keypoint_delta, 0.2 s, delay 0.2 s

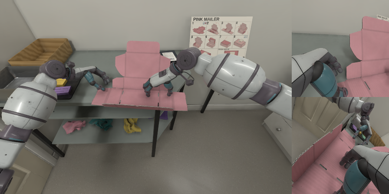R 69 502 517, 4 98 18, -100 3 6, 90, tips 21 3 153, 30 114 154, 6 113 155. L -237 494 583, 65 75 -11, -11 -4 -99, 48, tips 21 -24 153, 30 -92 155, 6 -93 154. Base. Head 0 46. Camera 527, 0 72 70, 100 0 0

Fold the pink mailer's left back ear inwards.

R497515499507494499516505496t500500500i504493501m500500500 L497507468503500501498501511t500500500i500500500m500500500 B500500500 E500499
